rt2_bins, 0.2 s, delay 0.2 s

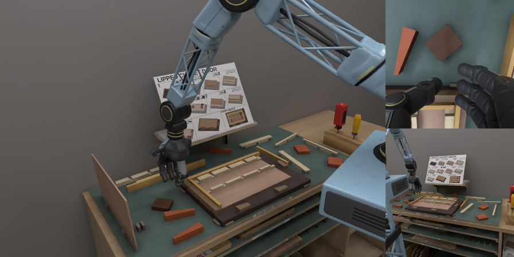R 750 132 965, 8 2 -100, 97 -25 7, 23, tips 0 -24 176, 30 22 178, 0 22 179, -30 21 178. Base. Camera -25 807 1610, 64 -65 -40, -72 -69 -5

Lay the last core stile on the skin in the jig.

0 156 142 124 130 126 128 216 128 128 128 128 128 128 128 128 128 128 128 128 128 128 128
